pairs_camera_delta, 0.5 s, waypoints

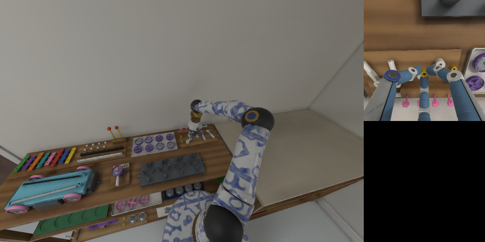R 83 105 842, -1 75 66, -95 -21 22, 10, tips 0 -14 146, 11 7 146, -11 6 146. Base. Camera 1485, 0 -75 -66

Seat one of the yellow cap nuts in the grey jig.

position x=-143 y=+67 z=-121 rotation rx=-0.4 ry=-0.2 rz=-0.5 grip=-10 thumb thumb_x=+0 thumb_y=+3 thumb_z=-1 index index_x=-4 index_y=-2 index_z=-2 middle middle_x=+4 middle_y=-2 middle_z=-2 | base forward=+0 left=+0 turn_left=+0.0
